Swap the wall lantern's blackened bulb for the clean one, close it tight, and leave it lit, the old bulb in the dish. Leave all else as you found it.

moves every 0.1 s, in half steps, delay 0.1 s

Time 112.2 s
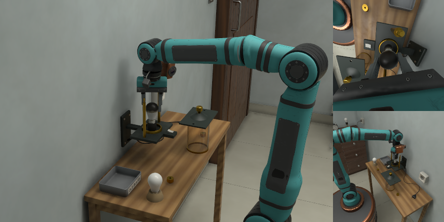C525 R491680646500600499401500487048

R502490499502358501500
R503488499502360501500
R501488498500358500500
R502488499500358500500
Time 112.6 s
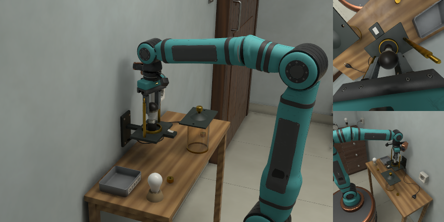C525 R491680646500600500441500419048

R502488499500358500500
R502488499501360502500
R502488498500360502500
R502488498500360502500
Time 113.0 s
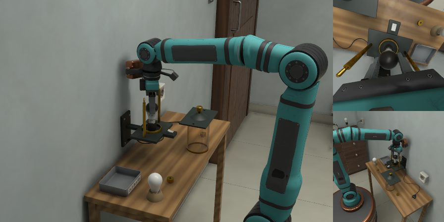C525 R491679646500600500518500402048

R503488499500358500500
R503488499500358500500
R501488498500358500500
R502488499500360500500
